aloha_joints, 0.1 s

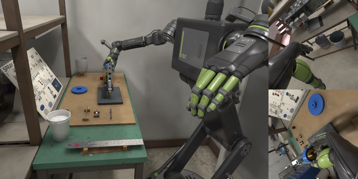R joints 127 114 -137 83 -41 74 -133, 319 -471 176, 23 97 1, 51 -11 -86, 13, tips -2 27 124, 32 65 125, 7 44 69, -10 42 62, -22 41 56. L joints 53 111 -31 130 98 -67 30, 332 385 352, 0 0 -100, -100 0 0, 96, tips 15 12 123, 21 -106 124, 4 -106 125, -13 -107 122, -28 -104 102. Torso joints 454. Base. Camera 637 653 534, -37 -84 -40, -92 39 4
[0.931, 1.940, -0.535, 2.270, 1.710, -1.173, 0.521, 1.00, 0.015, 0.012, 0.123, 0.021, -0.106, 0.124, 0.004, -0.106, 0.125, -0.013, -0.107, 0.122, -0.028, -0.104, 0.102, 2.218, 1.983, -2.393, 1.447, -0.716, 1.286, -2.329, 0.14, -0.002, 0.027, 0.124, 0.032, 0.065, 0.125, 0.007, 0.044, 0.069, -0.010, 0.042, 0.062, -0.022, 0.041, 0.056, 0.454, 0.000, 0.000, 0.000]

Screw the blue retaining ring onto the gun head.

[0.931, 1.940, -0.535, 2.270, 1.710, -1.173, 0.521, 1.00, 0.015, 0.012, 0.123, 0.021, -0.106, 0.124, 0.004, -0.106, 0.125, -0.013, -0.107, 0.122, -0.028, -0.104, 0.102, 2.218, 1.983, -2.393, 1.447, -0.715, 1.286, -2.328, 0.02, 0.010, 0.032, 0.123, 0.023, 0.060, 0.123, 0.007, 0.044, 0.068, -0.010, 0.042, 0.063, -0.021, 0.041, 0.055, 0.454, 0.000, 0.000, 0.000]
